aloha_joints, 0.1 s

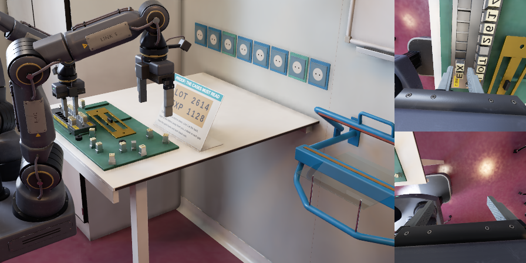R joints 27 -7 10 71 -19 109 -24, 294 -421 338, 0 0 -100, 0 -100 0, 110. L joints -47 6 -50 119 -19 58 96, 347 261 76, 0 0 -100, 100 -2 0, 28. Torso joints 510. Base. Camera -364 -1476 818, 55 73 -41, 80 -60 1
[-0.818, 0.103, -0.873, 2.073, -0.324, 1.007, 1.678, 0.26, 0.468, -0.121, 0.170, 1.244, -0.330, 1.895, -0.424, 1.00, 0.510, 0.000, 0.000, 0.000]

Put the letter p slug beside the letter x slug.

[-0.854, 0.113, -0.825, 2.049, -0.311, 1.048, 1.634, 0.26, 0.468, -0.120, 0.169, 1.243, -0.330, 1.895, -0.424, 1.00, 0.510, 0.000, 0.000, 0.000]
